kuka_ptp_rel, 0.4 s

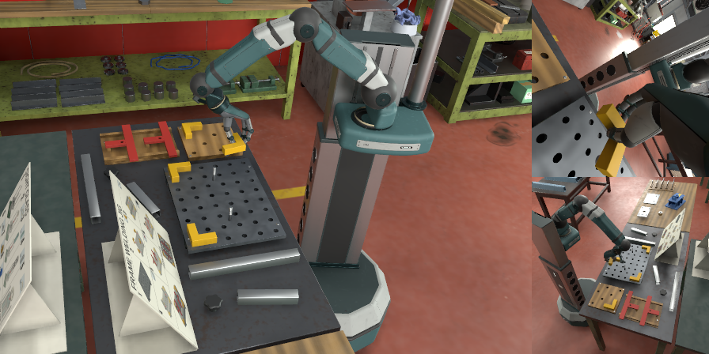R joints 86 46 86 89 153, 90 -435 155, 27 14 -95, -43 90 1, 18, tips 16 29 124, 24 63 125, 6 62 125. Torso joints 696. Base. Camera 1606 -502 1196, -78 9 -61, 4 99 10

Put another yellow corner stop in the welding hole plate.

PTP_REL {A1 0.05, A2 -0.03, A3 0.04, A4 -0.01, A5 -0.06}
GRIP(3.1)
SET_thumb({thumb_x -0.9, thumb_y -0.4, thumb_z 1.1})
SET_index({index_x -0.7, index_y -0.9, index_z 0.0})
SET_base({forward 114.5, left -0.2, turn_left -0.13})
